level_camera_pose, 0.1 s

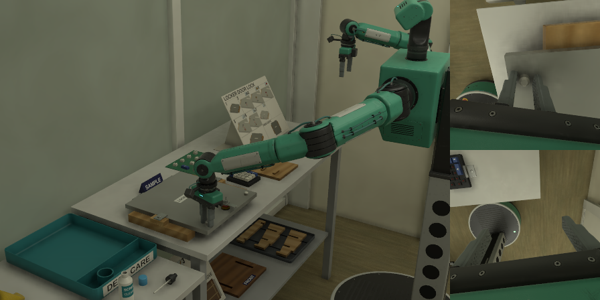R 571 700 2651, -1 100 0, 46 1 89, 110. L -60 969 1702, 0 100 0, -68 0 73, 25. Base. Camera 1887, 0 38 92, 100 0 0
R643675913499600500546501589110 L485742675500600500432500573025 B500500500

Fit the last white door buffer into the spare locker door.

L485742675500600500432499573025
